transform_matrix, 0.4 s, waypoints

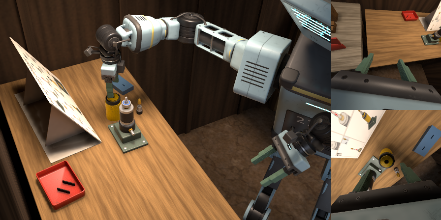R 188 -733 154, 0 1 -100, -92 -39 0, 79. L 343 -127 226, 45 -55 -70, -78 -63 -1, 68. Base. Camera 1080 -54 1078, -65 -34 -68, -49 87 4
right matrix: 0.385 -0.923 -0.003 0.188 -0.923 -0.385 0.013 -0.733 -0.013 -0.002 -1.000 0.154; gripper: 0.079
left matrix: 0.433 -0.780 0.451 0.343 -0.550 -0.626 -0.553 -0.127 0.714 -0.008 -0.700 0.226; gripper: 0.068
base: 0.000 0.000 0.000

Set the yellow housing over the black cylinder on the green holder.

right matrix: 0.385 -0.923 -0.002 0.186 -0.923 -0.385 0.009 -0.737 -0.009 -0.001 -1.000 0.126
left matrix: 0.433 -0.780 0.451 0.343 -0.550 -0.626 -0.553 -0.126 0.714 -0.008 -0.700 0.226
